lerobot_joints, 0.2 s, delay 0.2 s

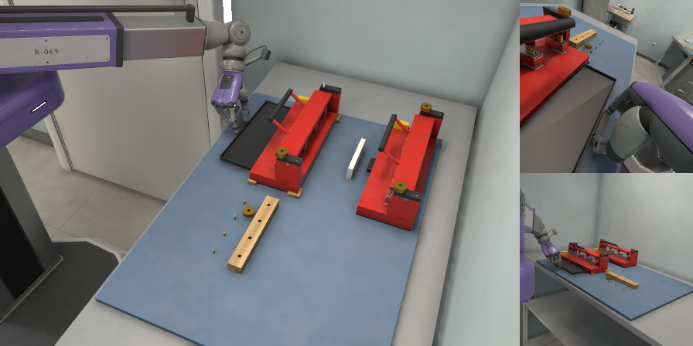R joints -58 77 184 -32 -101 153, 472 440 33, 29 1 -96, 2 -100 0, 16, tips 15 24 122, 15 77 123, 6 33 77, -8 29 70, -17 30 60. Torso joints 668. Base. Camera 975 -431 820, -33 64 -69, 89 46 0
{"j1.pos": -57.6, "j2.pos": 77.3, "j3.pos": 184.2, "j4.pos": -32.2, "j5.pos": -101.2, "j6.pos": 152.7, "grip.pos": 17, "thumb_x.pos": 15.4, "thumb_y.pos": 24.1, "thumb_z.pos": 121.7, "index_x.pos": 14.8, "index_y.pos": 77.1, "index_z.pos": 122.8, "middle_x.pos": 6.5, "middle_y.pos": 32.6, "middle_z.pos": 77.2, "ring_x.pos": -8.3, "ring_y.pos": 28.9, "ring_z.pos": 69.7, "little_x.pos": -16.7, "little_y.pos": 30.4, "little_z.pos": 60.3, "t1.pos": 668.1, "forward.pos": 0.0, "left.pos": 0.0, "turn_left.pos": 0.0}

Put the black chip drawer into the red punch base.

{"j1.pos": -56.5, "j2.pos": 77.3, "j3.pos": 184.6, "j4.pos": -33.2, "j5.pos": -99.8, "j6.pos": 150.5, "grip.pos": 0, "thumb_x.pos": 17.4, "thumb_y.pos": 46.0, "thumb_z.pos": 114.5, "index_x.pos": 17.3, "index_y.pos": 54.6, "index_z.pos": 119.1, "middle_x.pos": 6.5, "middle_y.pos": 31.2, "middle_z.pos": 72.0, "ring_x.pos": -8.3, "ring_y.pos": 28.5, "ring_z.pos": 64.6, "little_x.pos": -16.7, "little_y.pos": 30.4, "little_z.pos": 57.3, "t1.pos": 668.1, "forward.pos": 0.0, "left.pos": 0.2, "turn_left.pos": 0.0}
